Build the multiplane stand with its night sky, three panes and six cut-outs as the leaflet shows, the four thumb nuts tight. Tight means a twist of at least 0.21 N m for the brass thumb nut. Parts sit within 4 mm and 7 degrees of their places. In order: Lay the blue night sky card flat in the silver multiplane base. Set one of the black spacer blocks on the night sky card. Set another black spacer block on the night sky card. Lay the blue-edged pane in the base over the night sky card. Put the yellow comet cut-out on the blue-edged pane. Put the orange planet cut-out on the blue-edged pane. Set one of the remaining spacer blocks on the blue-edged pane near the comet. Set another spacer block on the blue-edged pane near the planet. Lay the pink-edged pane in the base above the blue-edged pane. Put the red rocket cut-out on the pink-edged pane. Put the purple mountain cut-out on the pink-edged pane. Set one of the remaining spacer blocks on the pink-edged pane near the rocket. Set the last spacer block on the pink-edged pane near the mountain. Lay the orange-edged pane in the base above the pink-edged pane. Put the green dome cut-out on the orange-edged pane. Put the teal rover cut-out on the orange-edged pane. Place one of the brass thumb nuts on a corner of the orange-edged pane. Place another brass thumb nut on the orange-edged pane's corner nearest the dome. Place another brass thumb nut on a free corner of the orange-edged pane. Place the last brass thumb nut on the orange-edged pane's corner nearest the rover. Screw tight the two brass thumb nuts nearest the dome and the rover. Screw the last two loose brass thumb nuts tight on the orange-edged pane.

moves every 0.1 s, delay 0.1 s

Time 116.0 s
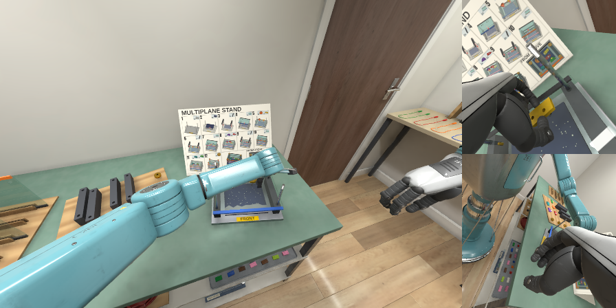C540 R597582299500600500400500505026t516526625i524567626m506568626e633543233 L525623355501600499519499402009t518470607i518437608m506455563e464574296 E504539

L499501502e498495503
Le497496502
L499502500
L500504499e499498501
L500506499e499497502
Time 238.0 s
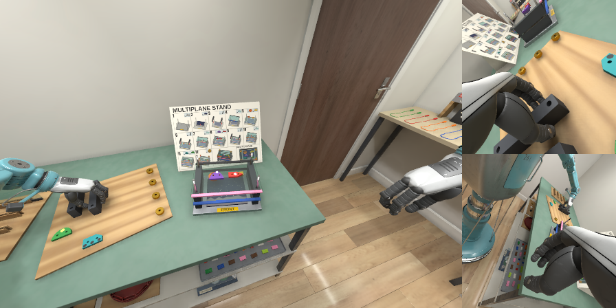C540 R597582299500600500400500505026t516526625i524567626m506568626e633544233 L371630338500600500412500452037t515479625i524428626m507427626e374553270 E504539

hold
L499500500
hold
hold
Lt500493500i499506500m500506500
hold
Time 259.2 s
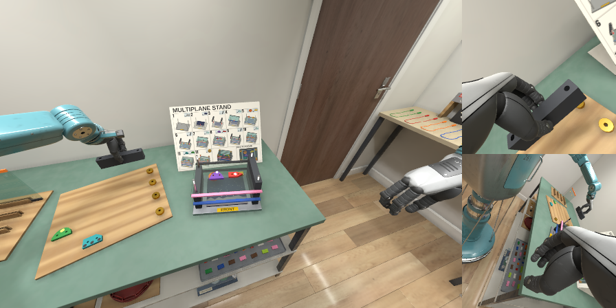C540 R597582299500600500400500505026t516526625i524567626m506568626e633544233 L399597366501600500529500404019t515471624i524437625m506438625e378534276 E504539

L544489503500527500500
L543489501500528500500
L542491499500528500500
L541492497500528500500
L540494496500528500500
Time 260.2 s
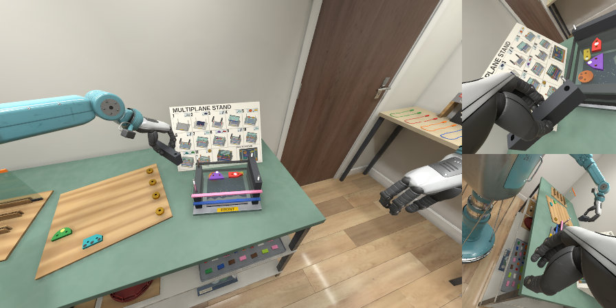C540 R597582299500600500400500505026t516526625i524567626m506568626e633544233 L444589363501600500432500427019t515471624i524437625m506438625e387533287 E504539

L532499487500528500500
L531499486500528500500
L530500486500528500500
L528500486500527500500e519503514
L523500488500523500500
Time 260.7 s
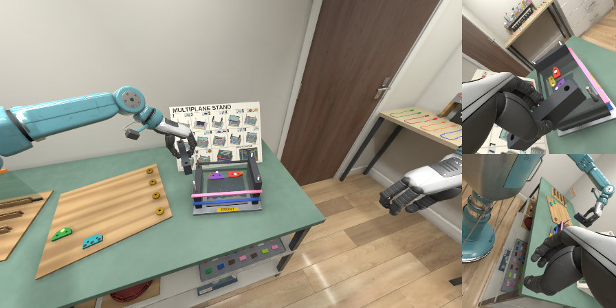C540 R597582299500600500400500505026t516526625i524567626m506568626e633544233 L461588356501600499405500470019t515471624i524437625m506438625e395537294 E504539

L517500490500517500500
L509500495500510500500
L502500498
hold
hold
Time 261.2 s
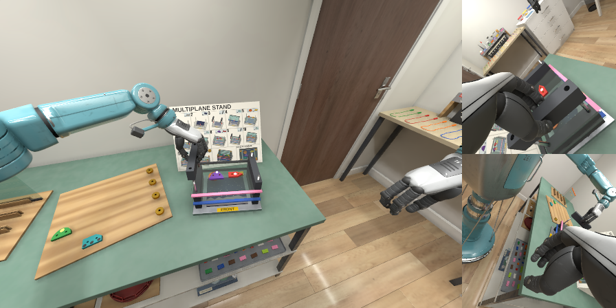C540 R597581299500600500400500505026t516526625i524567626m506568626e633544233 L469588351500600499400500497019t515471624i524437625m506438625e401538298 E504539

L500503501501498500500
L500507501501497499500
L500507501
L500504501
L500502500
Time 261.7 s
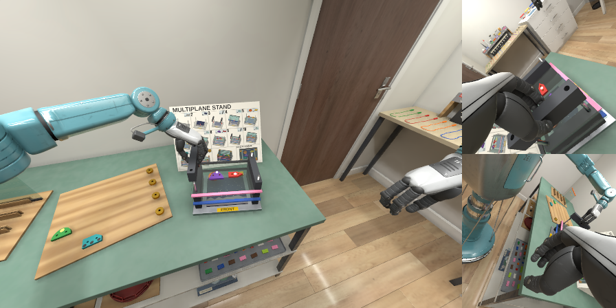C540 R597581299500600500400500505026t516526625i524567626m506568626e633544233 L469590352501600500400501494019t515471624i524437625m506438625e401539297 E504539

L500502499
hold
L501501500
L501501501
L500502501
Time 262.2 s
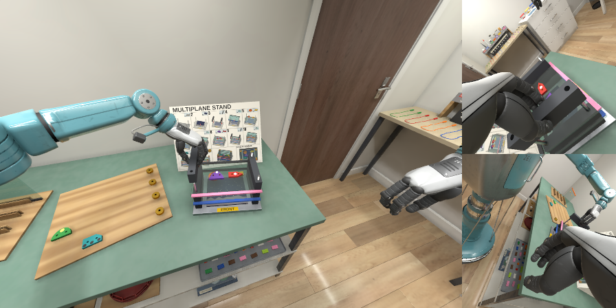C540 R597581299500600500400500505026t516526625i524567626m506568626e633544233 L469592352501600500400501494019t515471624i524437625m506438625e401539297 E504539

L499503500
L499504500
L500505500
L500505500
hold
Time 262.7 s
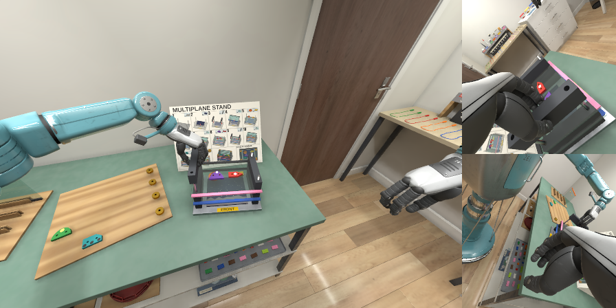C540 R597582299500600500400500505026t516526625i524567626m506568626e633544233 L469593352501600500400501494019t515471624i524437625m506438625e401540297 E504539

hold
hold
L500501500
hold
L500502500500501501500
L500502500
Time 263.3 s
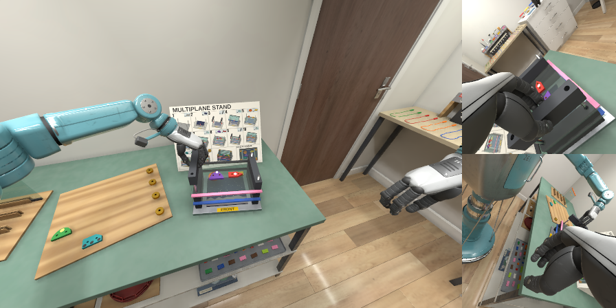C540 R597582299500600500400500505026t516526625i524567626m506568626e633544233 L469594352501600500400501494019t515471624i524437625m506438625e401541297 E504539

L500503500500500500500t500481494
hold
L500502499
hold
L500502500
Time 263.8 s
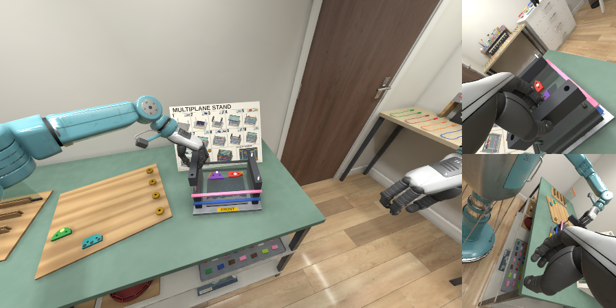C540 R597581299500600500400500505026t516526625i524567626m506568626e633544233 L469596351501600500400501495019t515471624i524437625m506438625e401541298 E504539

L501502500
L501502501
L500502501
hold
L499502501
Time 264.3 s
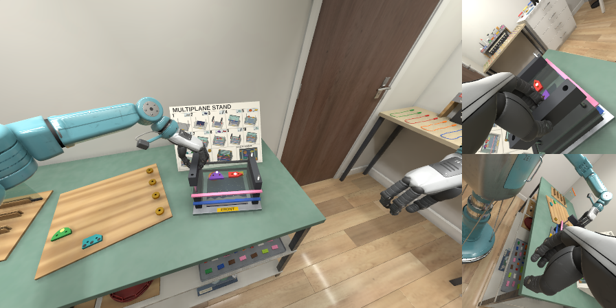C540 R597582299500600500400500505026t516526625i524567626m506568626e633544233 L469597352501600500400501495019t514471624i524437625m506438625e401542298 E504539

hold
hold
L499502500504499501500
L500503499507498501500
L500510499e494499496
L499517499502500500500
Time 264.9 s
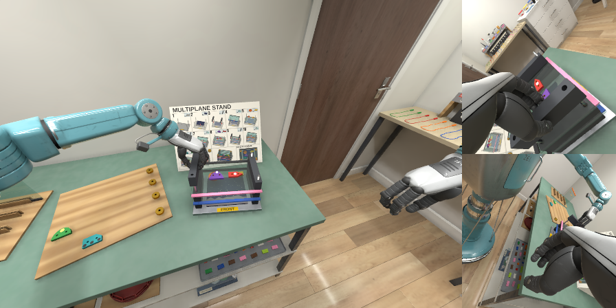C540 R597582299500600500400500505026t516526625i524567626m506568626e633544233 L469597352500600505400501494018t514471624i524438625m506438625e399542297 E504539

L500520500
L500518500
L500512500
L500506501
hold
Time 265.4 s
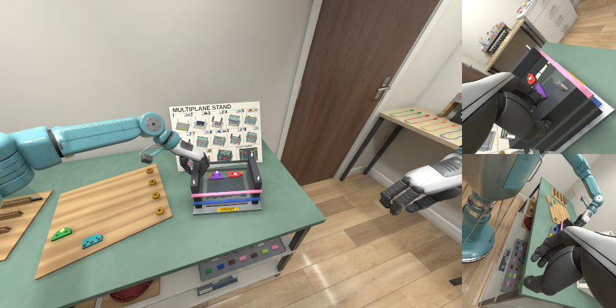C540 R597581299500600500400500505026t516526625i524567626m506568626e633544233 L469606351500600507400501493019t514471624i524437625m506438625e399545296 E504539

L500501500t502481494i498509497
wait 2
Lt501485496i499507498m500508497
Lt500495499i500502499m500503499
Lt500501500i500499500m500499500
Lt500501500i500499500m500499500
Lt500502500i500498500m500498500
Lt500502500i500498500m500498500
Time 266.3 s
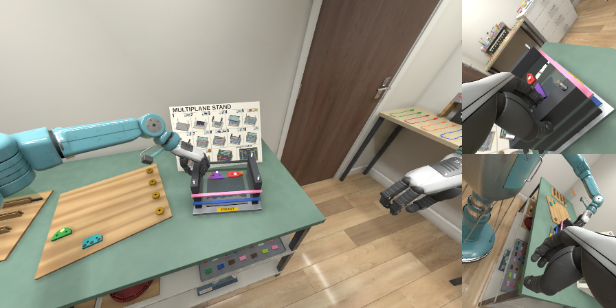C540 R597582299500600500400500505026t516526625i524567626m506568626e633544233 L469606352500600507400501494022t514473624i523436625m507436626e399545297 E504539

Lt500505500i500494500m500493500
L500500500t501506500i500493500m500492500
Lt501504500
hold
hold
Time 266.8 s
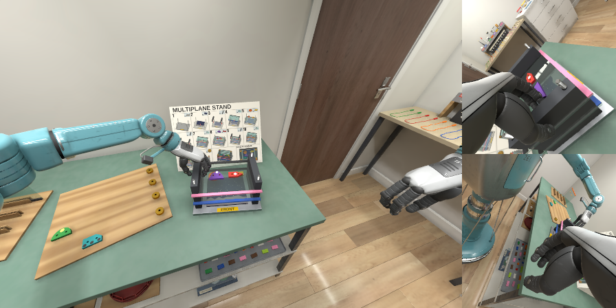C540 R597582299500600500400500505026t516526625i524567626m506568626e633544233 L469607351500600507400501494036t515479624i523429625m507428626e399545297 E504539

hold
L500498500
L500487500
L498475500
L486471499499497500500e489484492
L471474498499494500500e480484485
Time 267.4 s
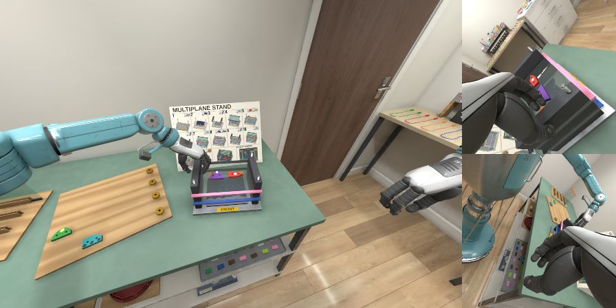C540 R597582299500600500400500505026t516526625i524567626m506568626e633544233 L468601351500600507400501494037t515479624i523428625m507427626e398543296 E504539

L458481497499491500500
L450488496498489500500
L447491496498489499500
L446492496499489499500
L446492496499489500500e477498473
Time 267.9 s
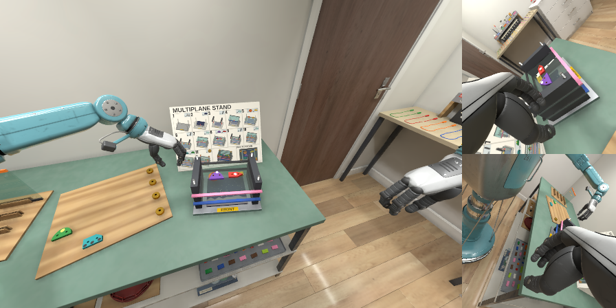C540 R597582299500600500400500505026t516526625i524567626m506568626e633544233 L446592350500600505403501477037t515479624i523428625m507427626e385539285 E504539

L446491496499489500500e481497476
L447491497498489500500e484498477
L447491497498489500500e487498479
L447492496499488500500
L446491496499488500500
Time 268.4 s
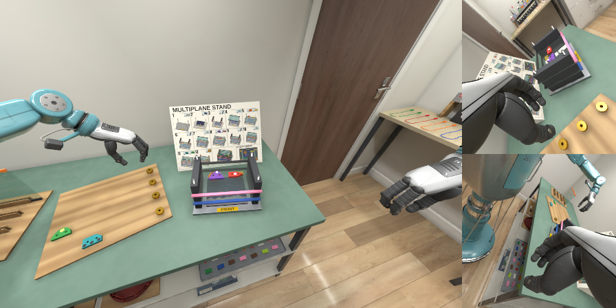C540 R597582299500600500400500505026t516526625i524567626m506568626e633544233 L417587348500600502410501457037t515479624i523428625m507427626e374538272 E504539

L446492496498489500500
L449492497498490500500
L456493497499491501500
L466495497499493501500
L481497499500496500500
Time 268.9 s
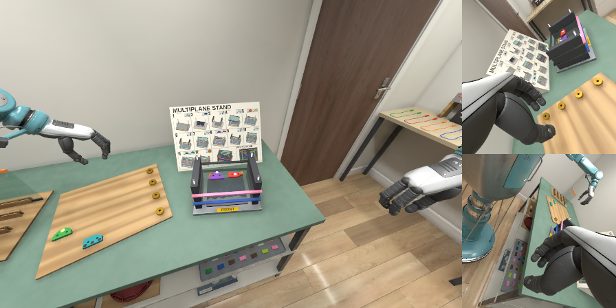C540 R597582299500600500400500505026t516526625i524567626m506568626e633544233 L389583347500600500420500440037t515479624i523428625m507427626e370539264 E504539

hold
hold
L501500500
hold
hold
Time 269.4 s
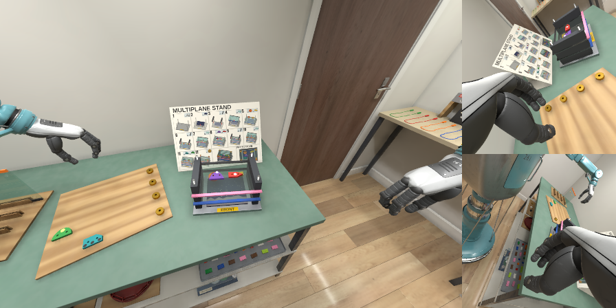C540 R597582299500600500400500505026t516526625i524567626m506568626e633544233 L384582346500600500422500437037t515479624i523428625m507427626e370539264 E504539

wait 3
B500504500
B499515500
L499501500 B498530500
B497543500
B496552500
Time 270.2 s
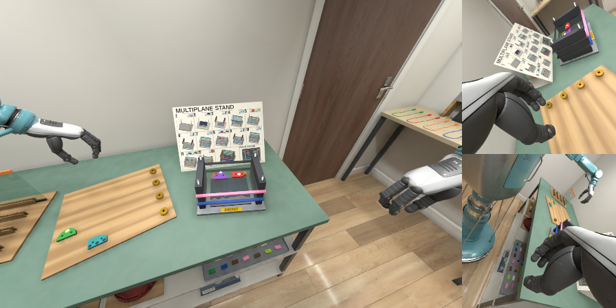C540 R597582299499600500400499505026t516526625i524567626m506568626e632544233 L384582346500600500422500437037t515479624i523428625m507427626e369539264 E504539

B496555500
B496553499
B497547499
B498536500
B499521500
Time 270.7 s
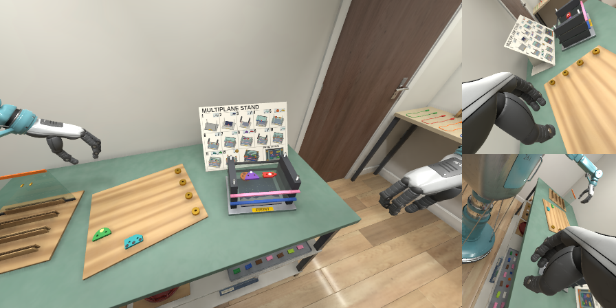C540 R597582299500600500400500505026t516526625i524567626m506568626e634544233 L385582346500600500422500437037t515479624i523428625m507427626e370539264 E504539

B499507500
hold
hold
hold
hold
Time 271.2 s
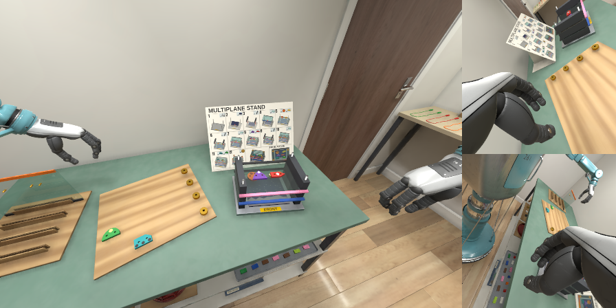C540 R597582299500600500400500505026t516526625i524567626m506568626e633544233 L384582346500600500422500437037t515479624i523428625m507427626e369539264 E504539

hold
hold
L490495501500494501500t500496500i500502500m500505499
L478491501500488502500t500495500i500503500
L467486501501482503500i500503500m500505500
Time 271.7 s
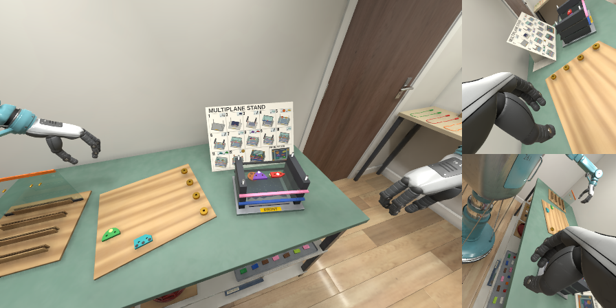C540 R597582299500600500400500505026t516526625i524567626m506568626e633544233 L383581346500600500424500435035t515478624i523428625m507428625e370539263 E504539

L459485501501478504500t500496500i500503500m500504500
L455489502501475505500t500497500i500503500m500504500
L455497503501475505500t500497500i500503500m500503500
L454506503500475504500i500503500
L455513502500474504500t500498500i501500500m500501500
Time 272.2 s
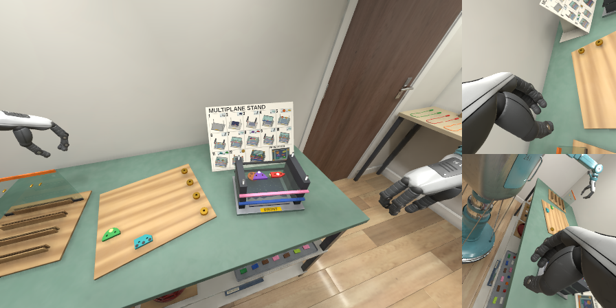C540 R597582299500600500400500505026t516526625i524567626m506568626e633544233 L361576348492600500456497410023t515472624i523433625m507435625e368538259 E504539

L456517498501474505500t501491498i500503500m500504499
L458518492501474505500t500499500i500499500m500501500
L460517485501474505500t500495499i499503500m500503499
L463516482501475505500t499504501i500501500m500498500
L470513483501479504500m500498501
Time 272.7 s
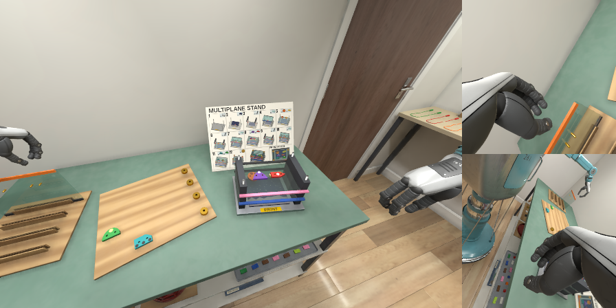C540 R597582299500600500400500505026t516526625i524567626m506568626e633544233 L337584345486599495504496400016t516467624i524435625m507438625e367540256 E504539

L477510486501484503500
L488505492501491502500
hold
L500500500500500500500
hold
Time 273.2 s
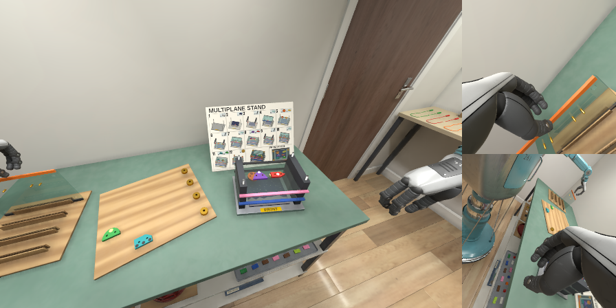C540 R597582299500600500400500505026t516526625i524567626m506568626e633544233 L327588339483598493529498404019t515470624i524436625m507436626e365541251 E504539

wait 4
L501500500
hold
hold
hold
L499507500
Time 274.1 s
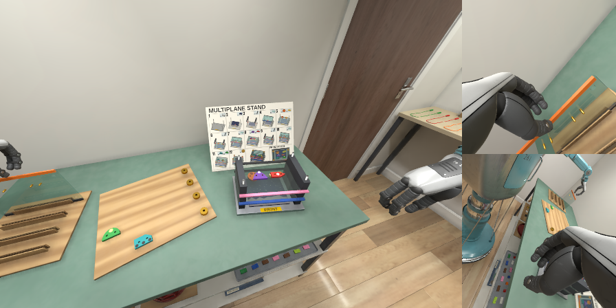C540 R597582299500600500400500505026t516526625i524567626m506568626e633544233 L327588339483598493528498404019t515470624i524436625m507436626e365541251 E504539

L498515499
L497519499
L496518498
L498514499
L499510499
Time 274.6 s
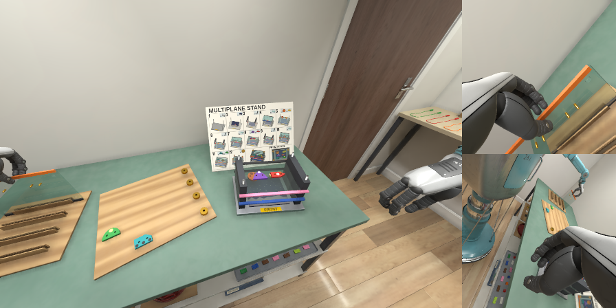C540 R597582299500600500400500505026t516526625i524567626m506568626e633544233 L326596339483598493528498404019t515470624i524436625m507436626e365543252 E504539

L499505500
hold
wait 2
Lt500495500i500504500m500506499
hold
Lt500495500i500504500m500505500
